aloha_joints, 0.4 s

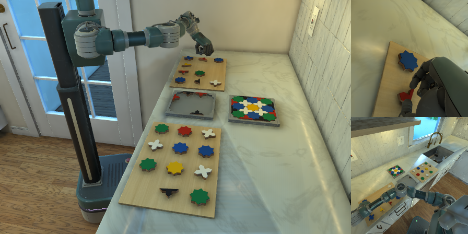R joints 89 -8 -92 60 54 -97 103, 628 141 33, 0 0 -100, 80 -60 0, 10, tips 18 29 106, 18 65 108, 6 43 74, -10 40 66, -21 40 59. Torso joints 665. Base. Camera 246 -1253 610, 12 81 -57, 99 -16 -1
[1.549, -0.143, -1.608, 1.043, 0.939, -1.694, 1.799, 0.11, 0.018, 0.029, 0.106, 0.018, 0.065, 0.108, 0.006, 0.043, 0.074, -0.010, 0.040, 0.066, -0.021, 0.040, 0.059, 0.665, 0.000, 0.000, 0.000]

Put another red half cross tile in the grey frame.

[1.539, -0.133, -1.612, 1.059, 0.929, -1.686, 1.812, 0.11, 0.018, 0.029, 0.106, 0.017, 0.065, 0.107, 0.006, 0.044, 0.074, -0.010, 0.040, 0.066, -0.021, 0.040, 0.059, 0.665, 0.000, 0.000, 0.000]
